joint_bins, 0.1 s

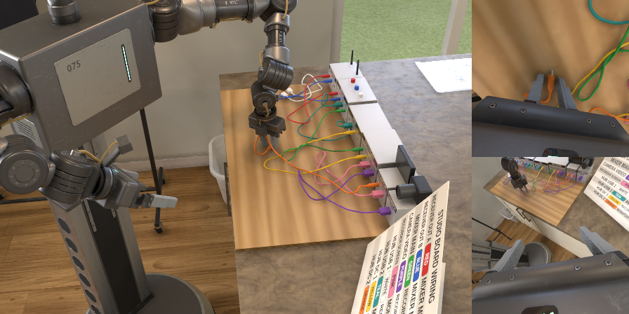R joints -49 131 42 129 -13 18 88, 433 -143 358, 5 75 -66, 100 -6 0, 110. L joints 75 72 -121 124 -59 -33 50, 275 467 25, 0 14 -99, 100 4 0, 27. Torso joints 916. Base. Camera 1078 -602 1028, -52 59 -62, 77 63 -6

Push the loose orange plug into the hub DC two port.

128 128 128 128 128 128 128 255 128 127 128 128 127 128 129 50 128 128 128 128
